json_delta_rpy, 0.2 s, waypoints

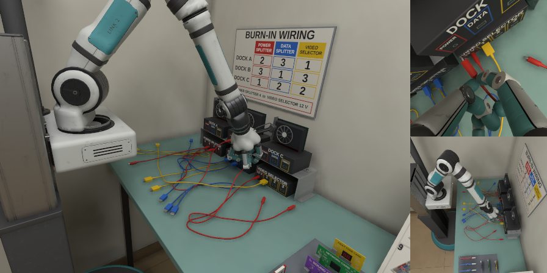R 572 -179 917, 49 0 -87, -87 0 -49, 39, tips 0 28 100, 7 -2 146, 16 22 108, -16 22 108, -7 -2 146. Base. Camera -43 -704 1305, 56 75 -36, 81 -58 6

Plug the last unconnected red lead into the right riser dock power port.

{"arm": {"position": {"x": 10.5, "y": 2.1, "z": 0.9}, "rotation": {"roll": 0.2, "pitch": 1.2, "yaw": -4.0}, "thumb": {"thumb_x": 0.0, "thumb_y": -0.1, "thumb_z": 0.1}, "index": {"index_x": -19.8, "index_y": 1.6, "index_z": -13.0}, "middle": {"middle_x": -0.1, "middle_y": -0.1, "middle_z": 0.1}, "ring": {"ring_x": 0.0, "ring_y": 0.1, "ring_z": 0.1}, "little": {"little_x": 18.8, "little_y": 3.4, "little_z": -12.8}}, "base": {"forward": 0.1, "left": 0.0, "turn_left": 0.0}}
